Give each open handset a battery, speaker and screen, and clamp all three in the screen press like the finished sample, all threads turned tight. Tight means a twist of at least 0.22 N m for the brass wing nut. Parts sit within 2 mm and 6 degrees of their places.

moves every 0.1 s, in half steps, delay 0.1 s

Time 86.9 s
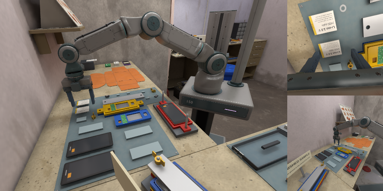C528 R424584388500600500597500523078e504506423

R487514499500488503500
R497508500501496502500
hold
hold
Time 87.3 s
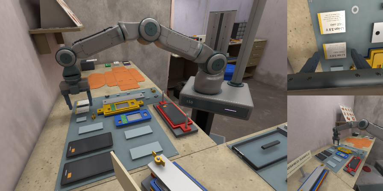C528 R421587388500600500595500532078e501511422

hold
hold
R500510500500500500496
R500520500
R500522500
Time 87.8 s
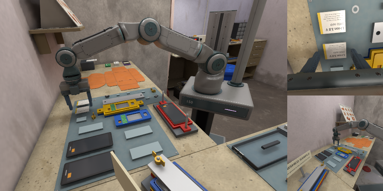C528 R421588388500600500595500532073e501511422

R500516500
hold
hold
hold
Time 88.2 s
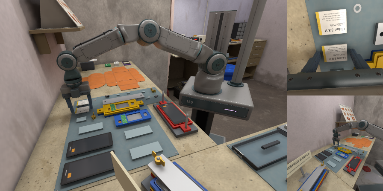C528 R421591388500600500595500532074e501512422

R500500500498500501480
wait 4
R500500500500500500494
hold
hold
R502490499
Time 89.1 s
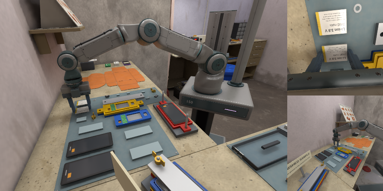C528 R421591388499600499595501532059e501512422

R507478500
R530466503
R556460506
R589460509
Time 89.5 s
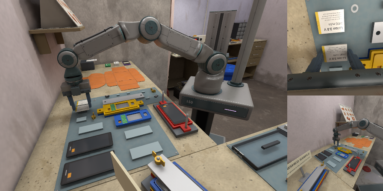C528 R423587388499600499595501532059e503508423

R612468510
R625482512
R628492508500500497500
R616502509e567434520
